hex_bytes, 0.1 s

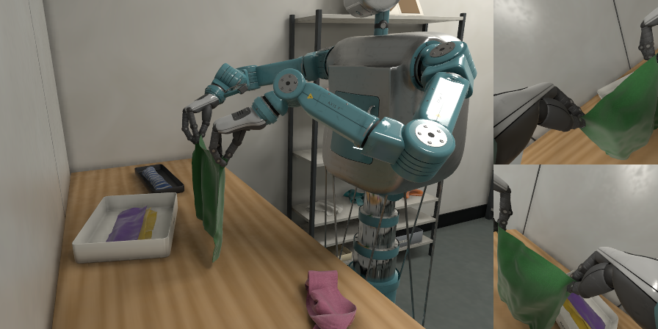R -144 234 1045, -4 94 -33, -84 -21 -50, 0, tips 14 42 124, 22 48 125, 4 48 125. L -59 235 838, -26 94 20, 95 21 24, 0, tips 16 -41 125, 23 -51 126, 4 -46 124. Base. Camera 532, -1 29 96, 100 2 0

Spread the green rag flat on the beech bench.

800800800800800800FFF800800800800800800800800800800800800800800800FFF800800800800800800800800800800800800
